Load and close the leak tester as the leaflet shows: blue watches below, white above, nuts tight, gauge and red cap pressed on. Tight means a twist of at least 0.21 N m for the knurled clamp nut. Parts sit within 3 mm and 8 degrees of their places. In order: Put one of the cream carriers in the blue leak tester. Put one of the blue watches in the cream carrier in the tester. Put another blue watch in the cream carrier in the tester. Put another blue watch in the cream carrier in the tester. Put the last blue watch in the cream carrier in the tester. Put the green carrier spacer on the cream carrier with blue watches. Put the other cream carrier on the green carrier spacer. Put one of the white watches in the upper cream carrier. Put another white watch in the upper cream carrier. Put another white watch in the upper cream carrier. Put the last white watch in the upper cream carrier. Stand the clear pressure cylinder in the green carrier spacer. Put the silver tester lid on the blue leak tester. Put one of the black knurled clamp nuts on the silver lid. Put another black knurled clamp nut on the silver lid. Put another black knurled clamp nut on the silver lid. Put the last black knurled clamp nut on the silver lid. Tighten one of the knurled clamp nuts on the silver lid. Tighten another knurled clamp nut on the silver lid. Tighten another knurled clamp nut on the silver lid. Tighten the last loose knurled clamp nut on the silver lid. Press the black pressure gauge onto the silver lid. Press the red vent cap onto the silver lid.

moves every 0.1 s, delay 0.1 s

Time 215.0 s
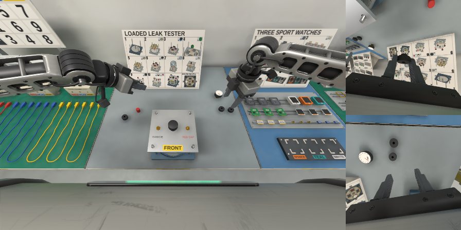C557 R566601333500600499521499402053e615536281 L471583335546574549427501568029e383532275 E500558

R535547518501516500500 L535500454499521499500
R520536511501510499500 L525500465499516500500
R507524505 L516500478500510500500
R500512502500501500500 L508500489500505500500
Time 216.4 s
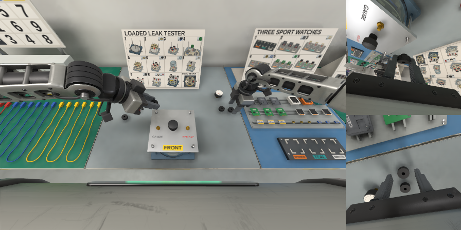C557 R580625340500600500500500400053e613545281 L485584316555577531450501587029e386532279 E500558

R500511500 L500517500
R500505500500500500460 L500515500
R500501501500500501460 L500512500
R500500500500500501460 L500508500
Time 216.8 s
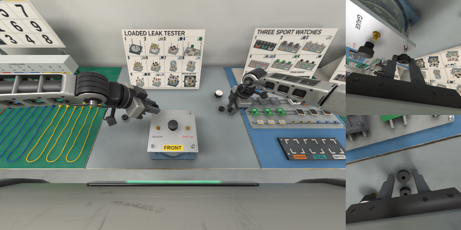C557 R580629340500600500500500400031e612547281 L485591316555578531450501587029e387535280 E500558

R500500500501500500490 L500507500
R500500500501500500490 L500507499e501500501
R500500500500500500490 L500507499
L500505499
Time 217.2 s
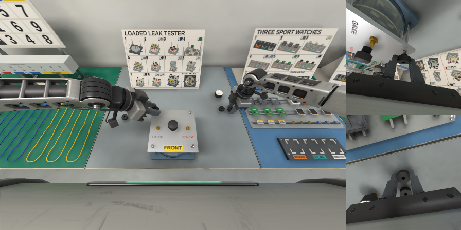C557 R580629340499600501500501400029e612547281 L485594316555577531450501587029e387537280 E500558

hold
hold
L500501499
hold
hold
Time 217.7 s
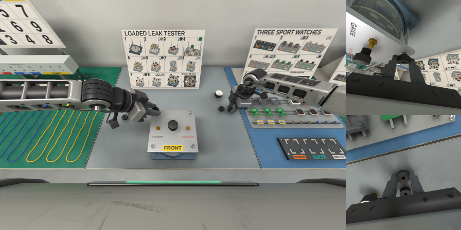C557 R579629340500600500500500400029e612547281 L485595316555577531450501587029e387537280 E500558

hold
L500500499499500500510
hold
hold
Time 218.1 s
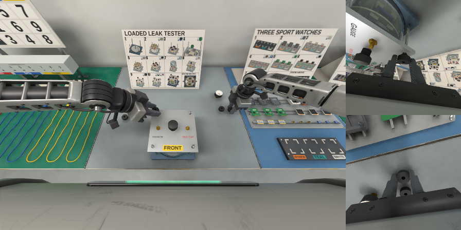C557 R579629340500600500500500400029e612547281 L485595316555577531450501587039e387537280 E500558

L500500501
R500496500 L501497501
R500490500 L501490500
R497479499500499500500 L496485501499501501500
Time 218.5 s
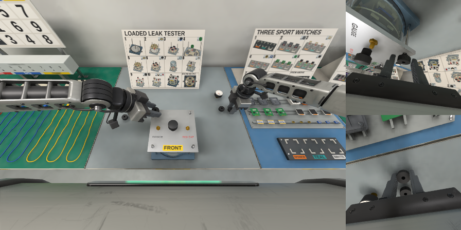C557 R579629340500600500500500400029e612547281 L485595316555578531450501587039e387537280 E500558

R491465496500497500500 L489485503498502504500
R480455492500493500500e506481500 L478491505496503508515
R466451488500487500500e502480505 L464500509493505514500
R456449484499484500500 L452512512491508518500
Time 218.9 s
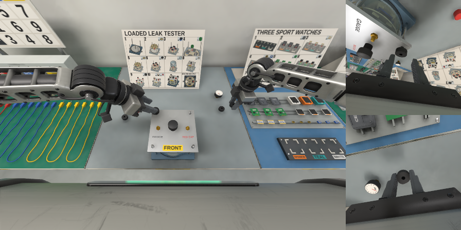C557 R575615338499600501506501400029e615541280 L480590317551582527452501588054e385531279 E500558

R449449481499482500500 L445524513490509521500
R446453479499480500500 L442534513491510523500e504496506
R445460479499480500500 L443542514492510523500
R445471479499480500500 L449545513493508521500
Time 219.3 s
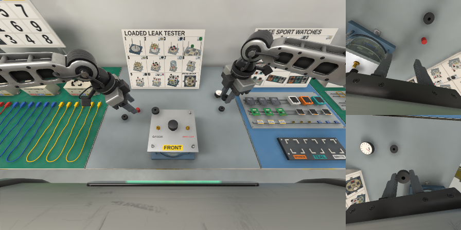C557 R554593330500600501532501405029e611534286 L457599323526596509464501593054e385528279 E500558

R445484479500480500500 L460544509495506517500
R448494480500481501500 L474537506498504511500
R453498482500482501500 L488526504500502505500
R462499485499486501500 L496514502500501502500
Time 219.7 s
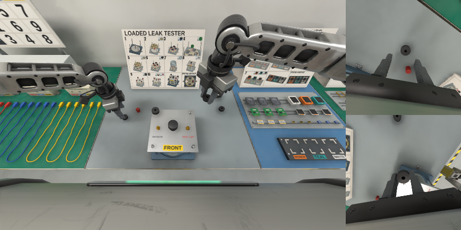C557 R530584321500600501559501419029e599533297 L439617327502600500473501596054e389532283 E500558

R475500490500491500500 L499505500
R487500495500495500500
R495500498
hold
